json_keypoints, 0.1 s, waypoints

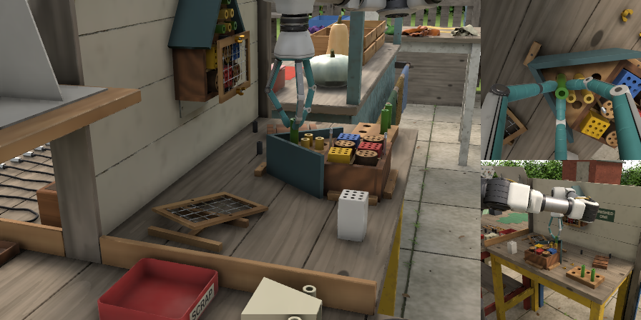R 509 -337 977, -1 0 -100, -90 44 0, 13, tips 0 -12 199, 12 8 199, -11 6 199. Base. Camera 738 821 1310, -9 -94 -34, -99 10 -2
{"arm": {"points": [509.5, -336.8, 1096.7, 523.7, -344.4, 976.6, 493.8, -329.7, 976.8], "thumb": [0.0, -12.0, 198.9], "index": [12.2, 7.5, 199.1], "middle": [-11.1, 6.4, 199.2]}, "base": [0.0, 0.0, 0.000]}

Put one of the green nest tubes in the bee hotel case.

{"arm": {"points": [508.3, -337.0, 1078.8, 517.7, -341.4, 958.9, 499.8, -332.6, 958.8], "thumb": [0.0, -0.8, 195.4], "index": [-5.5, -1.8, 192.1], "middle": [6.8, -2.8, 192.2]}, "base": [0.0, -0.3, 0.000]}
